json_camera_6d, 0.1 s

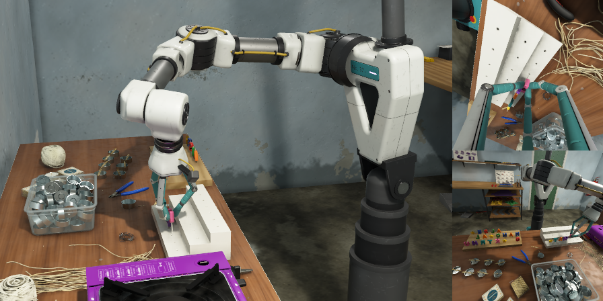R -134 148 1364, -6 78 62, -97 10 -22, 2, tips 0 -12 199, 5 2 199, -4 3 199. Base. Camera 647, 0 -95 -31
{"arm": {"position": [-0.134, 0.148, 1.364], "rotation": [0.232, 0.617, -0.752, -0.971, 0.096, -0.221], "gripper": 0.002, "thumb": [0.000, -0.012, 0.199], "index": [0.005, 0.002, 0.199], "middle": [-0.004, 0.003, 0.199]}, "base": [0.000, 0.000, 0.000]}

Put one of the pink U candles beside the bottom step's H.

{"arm": {"position": [-0.134, 0.151, 1.365], "rotation": [0.220, 0.637, -0.739, -0.971, 0.069, -0.229], "gripper": 0.002, "thumb": [0.000, -0.002, 0.196], "index": [-0.008, -0.005, 0.193], "middle": [0.010, -0.006, 0.193]}, "base": [0.000, 0.000, 0.000]}
